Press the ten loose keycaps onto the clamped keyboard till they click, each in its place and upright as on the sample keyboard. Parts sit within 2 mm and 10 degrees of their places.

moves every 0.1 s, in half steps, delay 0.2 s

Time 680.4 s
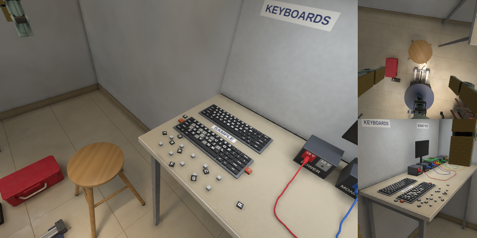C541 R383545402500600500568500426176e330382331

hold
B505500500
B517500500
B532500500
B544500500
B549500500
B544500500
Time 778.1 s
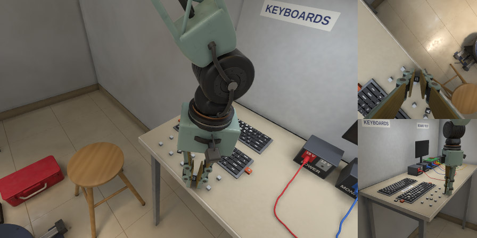C541 R520616322500600500400500510015e443444310

R505498483
R505500485
R502502490
R502502496500500500510
hold
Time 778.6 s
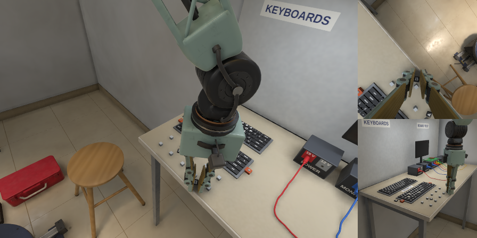C541 R521616318500600500400500510015e443444307

hold
hold
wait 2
R500500504
R501500507
R501502512
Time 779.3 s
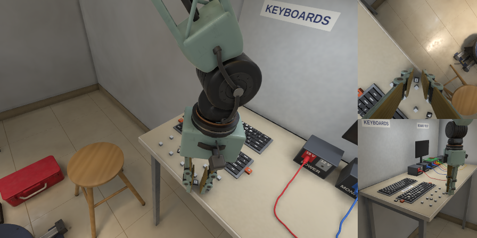C541 R521616318500600500400500510025e443444307

R502502516
R502500516
R501500512500500500487
hold
hold
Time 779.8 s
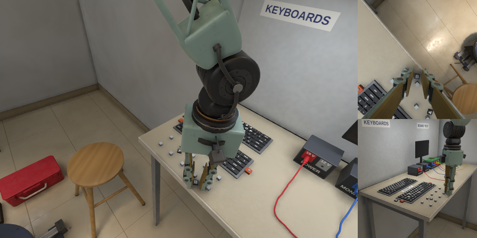C541 R522616322500600500400500510025e443445309

hold
R500498500
R500488500
R499478502500500500496
R503472514500508500500
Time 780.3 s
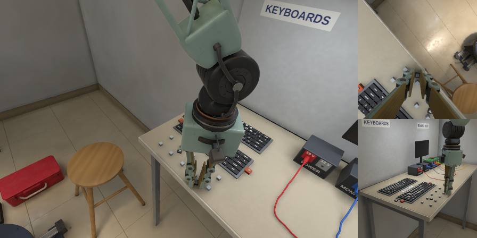C541 R522616322500600500400500510015e443445309

R508474532500516500500
R517482560500532500500
R525490587500544500500
R529498604498552499500
R529500609498556499500
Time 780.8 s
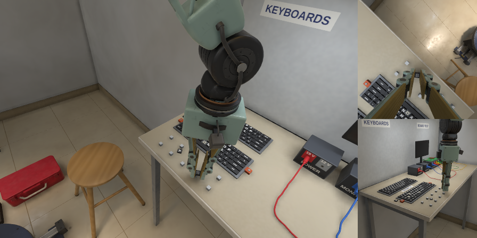C541 R523610328500600501403500522015e441442313

R528504606501556498500
R527506597503550497500
R521508572503536497500
R512510547503524497500
R506514520
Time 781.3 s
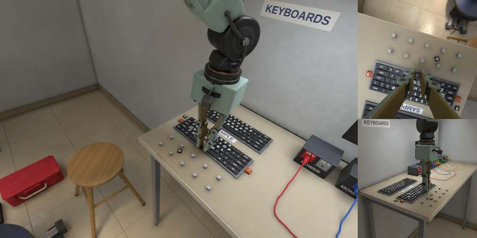C541 R531610356499600498425500566015e443453330

R502516505
R501510498503500499500
R501504498
R500502500
R498502499
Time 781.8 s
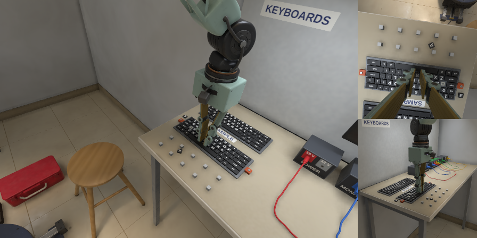C541 R532613362500600500432500573015e444456333

hold
hold
hold
hold
R500490500
R500482500500498500500
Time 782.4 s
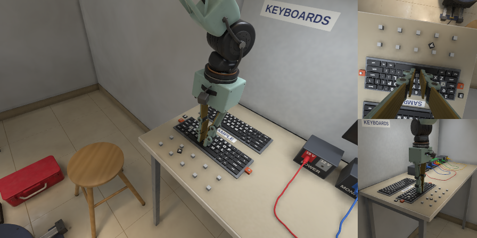C541 R532613362500600500432500573015e444456333

R500484500500486500500
R502494501500470500500
R502502501500446500500
R502500501500428500500
R502500501500420500500
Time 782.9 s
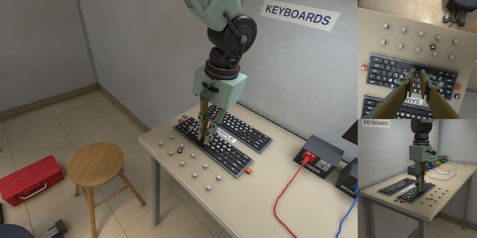C541 R532611362500600500425500566015e443455333

R500500500500420500500
R500500500500418500500
R502500501500418500500
R501500503500418500500
R501500503500420500500
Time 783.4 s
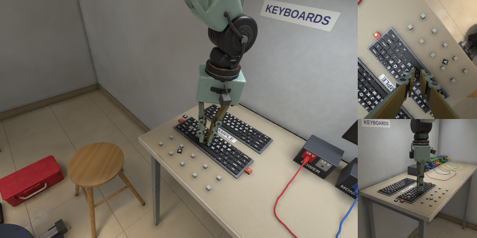C541 R533611362500600500400500493015e443455333

R502500501500418500500
R502500501500418500500
R500500500500418500500
R500498500500418500500
R502500501500418500500
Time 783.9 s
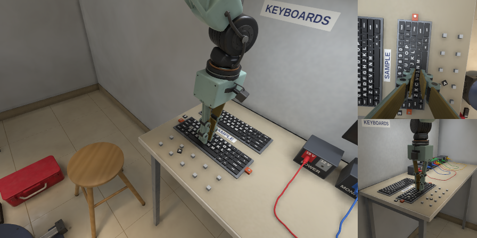C541 R533611362500600500427500432015e443456333

R502502501500418500500
R502500501500418500500
R502498501500418500500
R501500503500418500500
R499502502500418500500
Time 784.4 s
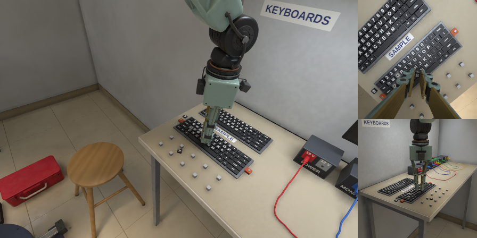C541 R533611363500600500494500400015e443456333

R500500500500422500500
R500500500500438500500
R502502501500458500500
R500510500500478500500
R500514500
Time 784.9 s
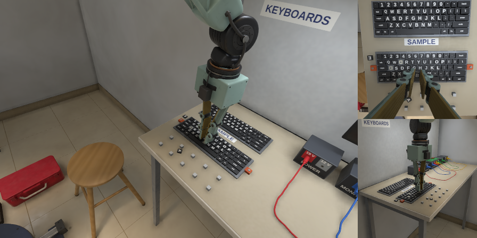C541 R533611363500600500562500422015e444456333

R500514500501498498500
R500506500
hold
hold
R500502500499500502500
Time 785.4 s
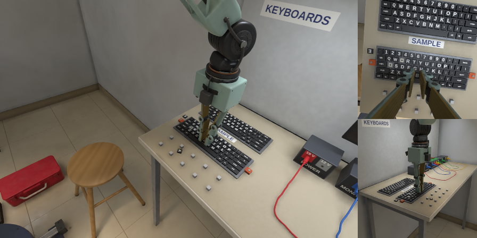C541 R533613363500600500568500426015e444457333

hold
hold
R500500500500500500510
R500500500500500500505
hold
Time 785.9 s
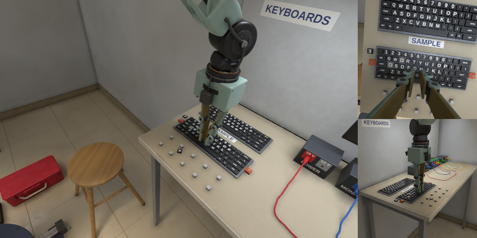C541 R533613363500600500568500426015e444458334

hold
hold
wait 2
R500498500
R500494500500500500490
R500494500500500500480
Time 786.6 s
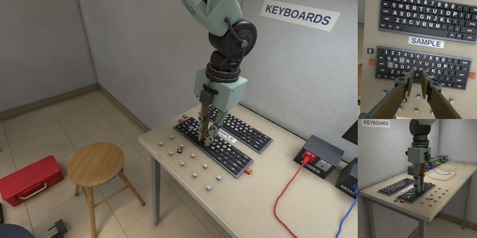C541 R533613363500600500568500426020e444458334

hold
hold
hold
hold
hold
